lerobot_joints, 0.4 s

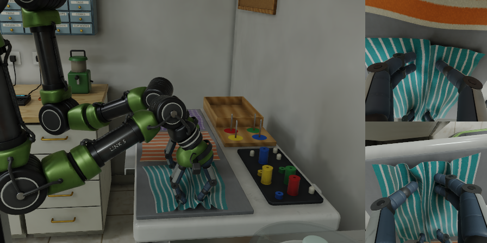R joints -19 -1 117 -12 -79 -162, 480 -106 31, -3 0 -100, -100 0 3, 28, tips 0 -23 146, 12 22 147, -12 22 146. L joints -25 -1 115 -17 -76 -156, 483 68 30, 3 0 -100, 100 0 3, 33, tips 0 25 146, 12 -25 146, -12 -25 146. Torso joints 629. Base. Camera 356 -886 513, 12 93 -34, 99 -12 2
{"right_j1.pos": -19.0, "right_j2.pos": -1.4, "right_j3.pos": 116.6, "right_j4.pos": -11.9, "right_j5.pos": -78.7, "right_j6.pos": -162.5, "right_grip.pos": 22, "right_thumb_x.pos": 0.0, "right_thumb_y.pos": -23.2, "right_thumb_z.pos": 145.7, "right_index_x.pos": 11.5, "right_index_y.pos": 21.7, "right_index_z.pos": 146.9, "right_middle_x.pos": -11.5, "right_middle_y.pos": 22.0, "right_middle_z.pos": 146.4, "left_j1.pos": -25.3, "left_j2.pos": -1.2, "left_j3.pos": 115.4, "left_j4.pos": -17.2, "left_j5.pos": -75.8, "left_j6.pos": -156.3, "left_grip.pos": 26, "left_thumb_x.pos": 0.0, "left_thumb_y.pos": 25.1, "left_thumb_z.pos": 145.8, "left_index_x.pos": 11.5, "left_index_y.pos": -25.0, "left_index_z.pos": 146.3, "left_middle_x.pos": -11.5, "left_middle_y.pos": -24.7, "left_middle_z.pos": 146.4, "t1.pos": 628.7, "forward.pos": 0.0, "left.pos": 0.0, "turn_left.pos": 0.0}

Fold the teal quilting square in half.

{"right_j1.pos": -18.9, "right_j2.pos": -1.2, "right_j3.pos": 116.4, "right_j4.pos": -11.8, "right_j5.pos": -78.7, "right_j6.pos": -162.5, "right_grip.pos": 22, "right_thumb_x.pos": 0.0, "right_thumb_y.pos": -23.8, "right_thumb_z.pos": 145.6, "right_index_x.pos": 11.5, "right_index_y.pos": 21.2, "right_index_z.pos": 146.6, "right_middle_x.pos": -11.5, "right_middle_y.pos": 22.4, "right_middle_z.pos": 146.5, "left_j1.pos": -24.3, "left_j2.pos": 0.5, "left_j3.pos": 113.2, "left_j4.pos": -16.6, "left_j5.pos": -75.0, "left_j6.pos": -157.0, "left_grip.pos": 25, "left_thumb_x.pos": 0.0, "left_thumb_y.pos": 25.0, "left_thumb_z.pos": 145.9, "left_index_x.pos": 11.5, "left_index_y.pos": -23.3, "left_index_z.pos": 147.4, "left_middle_x.pos": -11.5, "left_middle_y.pos": -23.8, "left_middle_z.pos": 146.7, "t1.pos": 628.4, "forward.pos": 0.1, "left.pos": 0.0, "turn_left.pos": 0.0}
